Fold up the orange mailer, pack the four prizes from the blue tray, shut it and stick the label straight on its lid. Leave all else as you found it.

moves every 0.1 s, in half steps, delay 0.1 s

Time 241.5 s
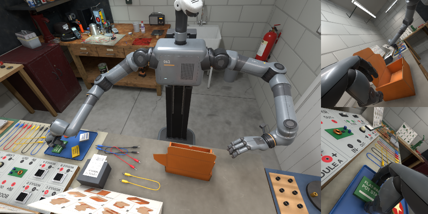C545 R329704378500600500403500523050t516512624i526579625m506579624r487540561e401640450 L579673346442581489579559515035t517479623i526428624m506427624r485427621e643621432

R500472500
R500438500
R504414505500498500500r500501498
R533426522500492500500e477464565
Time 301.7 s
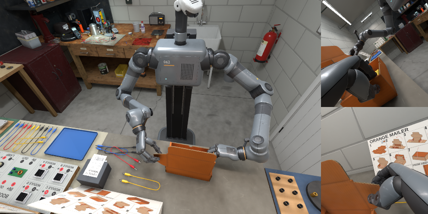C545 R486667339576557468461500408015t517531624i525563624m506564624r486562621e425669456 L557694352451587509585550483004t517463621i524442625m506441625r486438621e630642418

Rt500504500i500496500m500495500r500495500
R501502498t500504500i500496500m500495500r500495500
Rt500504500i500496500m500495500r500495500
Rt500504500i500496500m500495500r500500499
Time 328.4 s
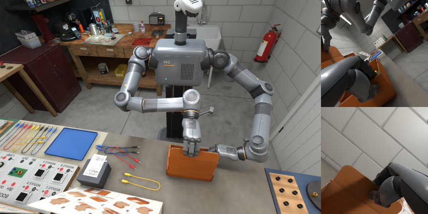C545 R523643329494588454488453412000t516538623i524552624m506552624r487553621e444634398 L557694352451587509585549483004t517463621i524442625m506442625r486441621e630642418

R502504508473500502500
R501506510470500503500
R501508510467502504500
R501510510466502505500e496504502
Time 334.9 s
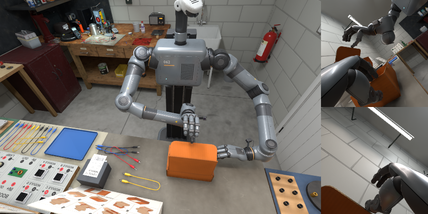C545 R524635341487518403498402482043t516517624i526577625m506577625r485577621e442641403 L563692350430571502571570498034t517477623i526428625m506426624r485429621e630647426

R501550514 Li500502500m500505500
R500556507
R498552499t500497500 Lm500506500
R498542492503500499500t500496500 Lm500506500
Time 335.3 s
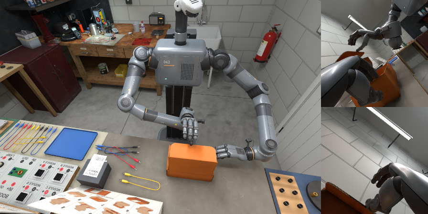C545 R524645344487518403498402482041t517520624i526577625m506577625r485577621e443645405 L563692350430571502571570498033t517477623i526429625m506427625r485429621e631647426

R500524488513500498500t500495500 Li500502500m500506500
R498508487525500497500t500494500e495498501 Lm500507499
R498498487533500496500t500494500
R499496486533500496500t500494500
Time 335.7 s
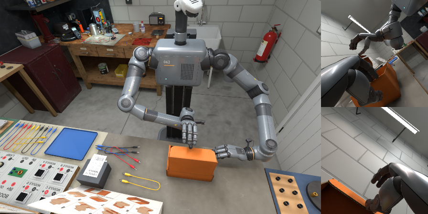C545 R524650343488531406496405470042t517518623i526577625m506577625r485577621e443647406 L563692350430571502571570498032t517477623i526430625m506428625r485429621e631647426

R498498485533500496500 Lm500507499
R498498485531500495500
R498498487531502495500
R498500487533500496500e502498497 Lm500508498
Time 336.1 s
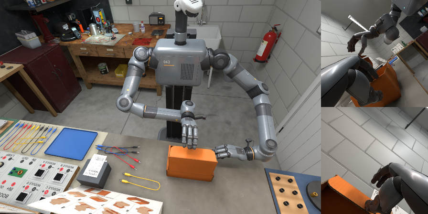C545 R523649340489553416493415448044t517516623i526577625m506577625r485577621e441647407 L563692350430571502571571497032t517477623i526430625m506428625r485429621e630647426

R499502486533500496500e500496496
R498504485535500496500t500497501e507498497 Li500500499
R499506486538500495500e508500498 Lm500508498
R499506486538500495500t499497501 Li500499500
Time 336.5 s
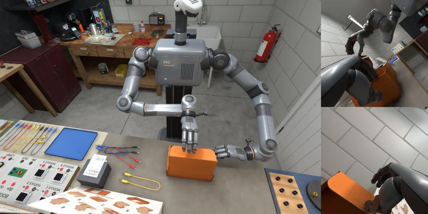C545 R523650338491573433490432427045t517515623i526577625m506577625r485577621e442647406 L562692350430571502571571497032t517477623i526430624m506428625r485429621e631647426

R498506485537500497500 Lm500508498
R498508485537500497500t499499500
R498508485535500496500
R498508485536500494500e517490487 Lm500509498
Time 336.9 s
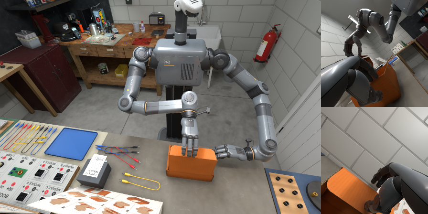C545 R523652337494590456488456411046t517514624i526577625m506577625r485577621e445647405 L562692350429571502571571497032t517478623i526429625m506428625r485429621e630647426

R498508485538500495500t499500500e513480482
R498506485535500496500t500501500e515480483
R499504490520500498500
R500502496507500500500t500502500
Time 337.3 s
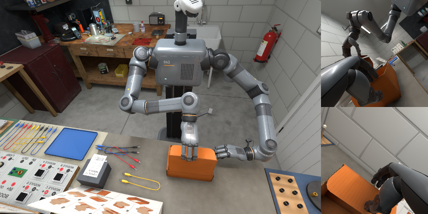C545 R523654335498598481487481403046t517514624i526577625m506577625r485577621e449644402 L562692350430571502571571497032t517478623i526429625m506428625r485429621e631647426

hold
Rt500502500 Lm500510497
Rr500499500
R499506495510500499500t500505499i500497500m500499500
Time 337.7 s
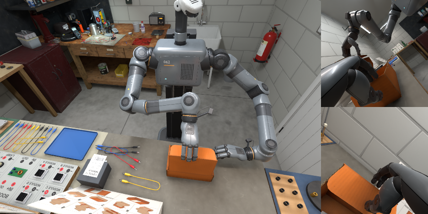C545 R523654335498599483487483402045t516515624i526577625m506577625r485577621e449643402 L562692350430571502571571497032t517478623i526429625m506429625r485429621e631647426

R500510493520500498500t501509499i500495500m500498500
R501510491523500497500t501514498i499492499m500496499r500499500
R500510496520500498500t501511498i500494499r501494500
R501512514499500502500t501507499m500496500r501492500
